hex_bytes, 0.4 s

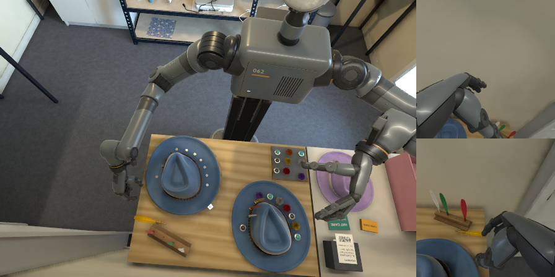R -271 962 163, 47 88 -10, -44 13 -89, 24, tips 17 18 124, 26 74 125, 6 44 75, -13 40 66. L 271 519 93, -85 52 -8, -12 -5 99, 96, tips 17 13 122, 29 -106 123, 6 -107 125, -18 -107 121. Base. Camera 1963, 3 92 39, 100 -4 0

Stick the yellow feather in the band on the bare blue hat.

8A6BB29CA80F7FF714BE5800800800800800800800800800800800800800800800800800800000800800800800800800800800800800800800800800800
